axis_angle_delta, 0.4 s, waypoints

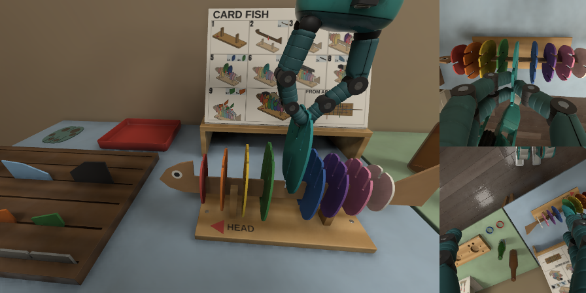R 316 -196 485, 0 0 -100, 0 100 0, 126, tips 0 -75 146, 12 74 147, -12 74 147. L 425 67 202, -5 9 -100, 41 -91 -10, 0, tips 0 8 145, 12 -7 146, -12 -7 147. Base. Head 32 32. Camera 184 47 284, 72 44 -53, 52 -85 0

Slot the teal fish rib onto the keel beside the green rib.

right position: 0.0 0.0 0.0
left position: 0.0 0.0 -3.5; thumb: 0.0 -1.3 -0.6; index: 0.0 1.0 -0.5; middle: 0.0 1.1 -0.5
base: 0.0 0.0 0.0
head: -0.1 -0.1
